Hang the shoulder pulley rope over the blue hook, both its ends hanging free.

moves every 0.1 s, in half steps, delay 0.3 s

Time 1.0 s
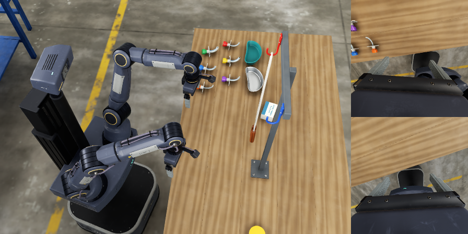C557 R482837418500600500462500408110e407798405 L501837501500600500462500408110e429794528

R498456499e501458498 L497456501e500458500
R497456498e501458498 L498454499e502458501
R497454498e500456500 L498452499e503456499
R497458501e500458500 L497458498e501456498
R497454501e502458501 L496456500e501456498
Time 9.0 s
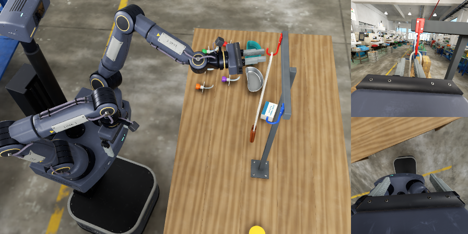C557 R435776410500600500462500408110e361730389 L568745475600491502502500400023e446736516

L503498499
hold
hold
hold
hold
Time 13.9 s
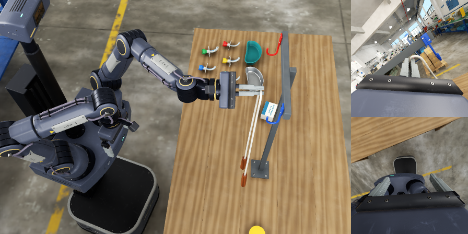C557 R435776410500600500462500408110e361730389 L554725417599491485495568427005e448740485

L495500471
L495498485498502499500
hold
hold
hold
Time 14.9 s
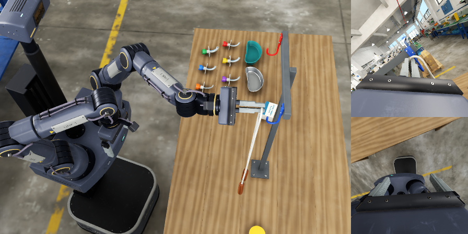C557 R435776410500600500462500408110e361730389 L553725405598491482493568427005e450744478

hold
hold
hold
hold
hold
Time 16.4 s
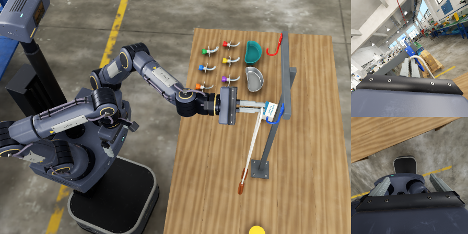C557 R435776410500600500462500408110e361730389 L553725405598491482493568427005e450744478

hold
hold
L501498503
L504496500
L510496499
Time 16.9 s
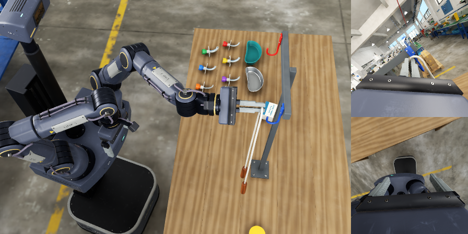C557 R435776410500600500462500408110e361730389 L553725405598491482493568427005e450744478

L511496498
L512496500
L513498501
L515498503
L516498505
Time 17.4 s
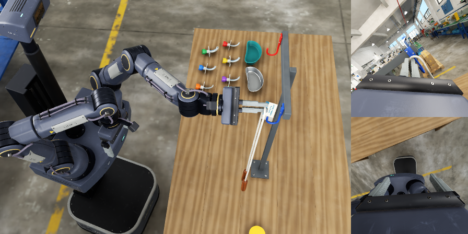C557 R435776410500600500462500408110e361730389 L556724405598491482493568427005e452746476

L516502508
L515506510
L516512513
L515518517
L514526519496502502500
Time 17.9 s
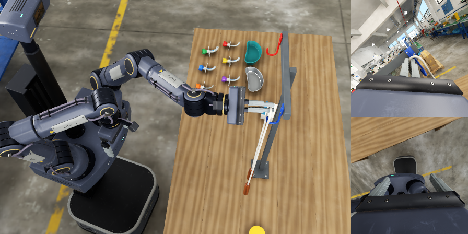C557 R435776410500600500462500408110e361730389 L560725405598491482493568427005e454749474

L511530517489502502500
L507534512482502502500
L505540508475502505500
L502540504470502506500
L500538500465502506500
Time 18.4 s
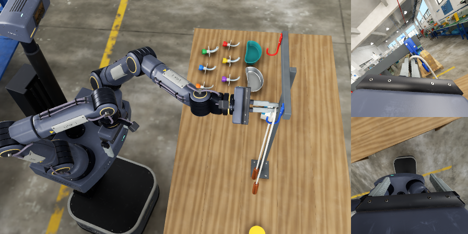C557 R435776410500600500462500408110e361730389 L565732409598491482491564424005e455748477

L498532496465502506500
L494526494465502506500
L494522491467504507500
L495516490471504505500
L495510492479502503500
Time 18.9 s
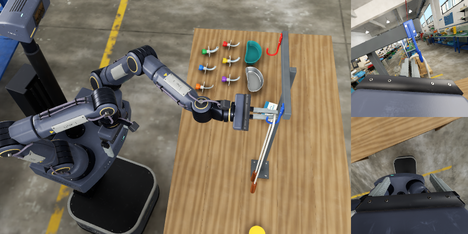C557 R435776410500600500462500408110e361730389 L565741408598492482487539409005e456748478

L495506492487500501500
L495500497494500501500
hold
hold
hold
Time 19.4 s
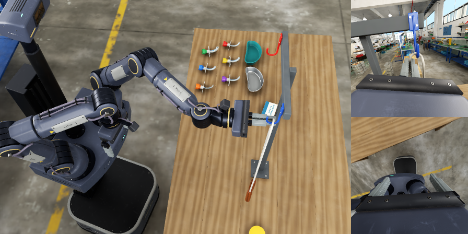C557 R435776410500600500462500408110e361730389 L565745405598491482484519403005e456750476

L499498502500500500516
hold
hold
L498498503
hold
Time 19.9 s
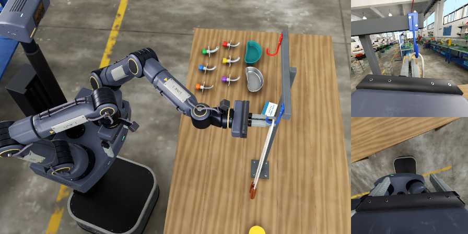C557 R435776410500600500462500408110e361730389 L564745405598492482484519403006e456750476

hold
L482498505
L467498507
L452498507
L442498508
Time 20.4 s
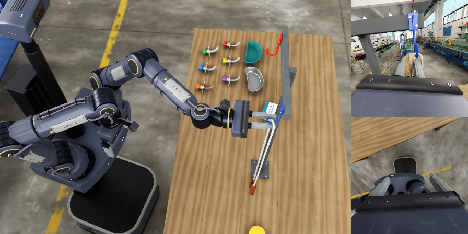C557 R435776410500600500462500408110e361730389 L564745406598492482484519403021e456749477

L427496510
L420494513
L416492512
L420494513
L439494510
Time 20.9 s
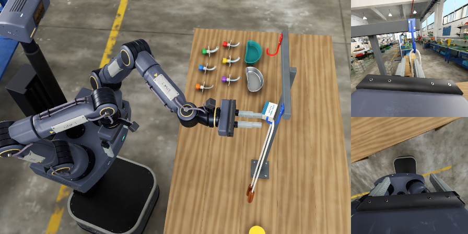C557 R435776410500600500462500408110e361730389 L550745407598492482484519403021e447740484

L458496506
L479498503
hold
L496498502498500499500
hold
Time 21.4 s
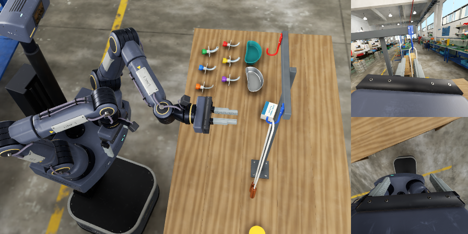C557 R435776410500600500462500408110e361730389 L534744410598492482484519403021e440735489

hold
hold
L499498502
hold
hold
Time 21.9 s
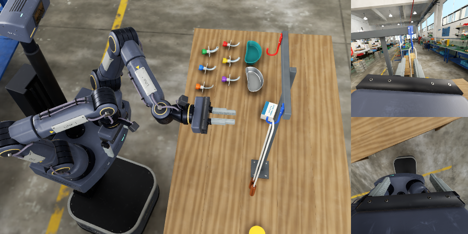C557 R435776410500600500462500408110e361730389 L533744410598491482484518403021e440735489

hold
hold
hold
hold
hold
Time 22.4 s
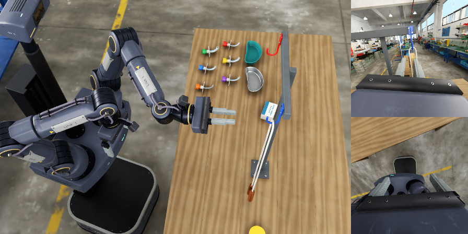C557 R435776410500600500462500408110e361730389 L533744410598491482484518403021e440735489

hold
hold
hold
hold
hold
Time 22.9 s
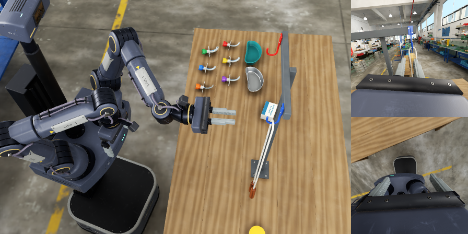C557 R435776410500600500462500408110e361730389 L533744410598491482484518403021e440735489

hold
hold
hold
hold
hold
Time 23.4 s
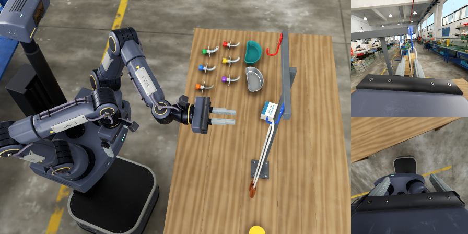C557 R435776410500600500462500408110e361730389 L533744410598491482484518403021e440735489

done
